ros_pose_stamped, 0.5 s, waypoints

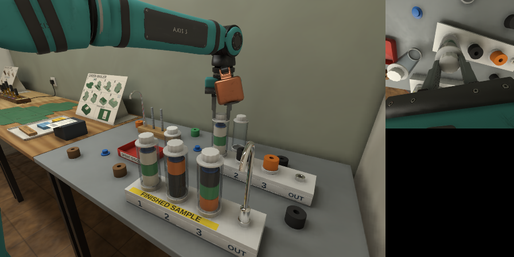R 677 -243 201, 0 0 -100, 34 -94 0, 36. Camera 83 -430 396, 83 41 -37, 44 -90 -1
pose: {position: {x: 0.6774, y: -0.2433, z: 0.2007}, orientation: {x: -0.985, y: -0.175, z: 0.000, w: 0.001}}
gripper: {position: 0.0363}

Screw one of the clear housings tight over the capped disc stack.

pose: {position: {x: 0.6779, y: -0.2427, z: 0.2001}, orientation: {x: -0.996, y: 0.090, z: 0.000, w: 0.002}}
gripper: {position: 0.0513}
